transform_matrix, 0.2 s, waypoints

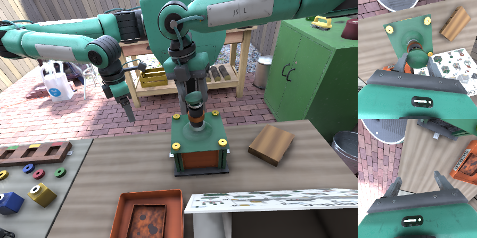R 426 -232 1028, 0 0 -100, 88 48 0, 90. L 477 3 1093, 5 15 -99, 36 92 16, 54. Base. Camera 912 -6 1392, -75 -8 -65, 0 99 -12
right matrix: -0.475 0.880 0.003 0.426 0.880 0.475 -0.001 -0.232 -0.002 0.002 -1.000 1.028; gripper: 0.090
left matrix: -0.933 0.357 0.052 0.477 0.360 0.921 0.148 0.003 0.005 0.156 -0.988 1.093; gripper: 0.054
base: 0.000 0.000 0.000

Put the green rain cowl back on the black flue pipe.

right matrix: -0.475 0.880 0.003 0.426 0.880 0.475 -0.002 -0.232 -0.003 0.002 -1.000 1.029
left matrix: -0.933 0.355 0.056 0.476 0.359 0.921 0.149 0.003 0.001 0.159 -0.987 1.085; gripper: 0.045
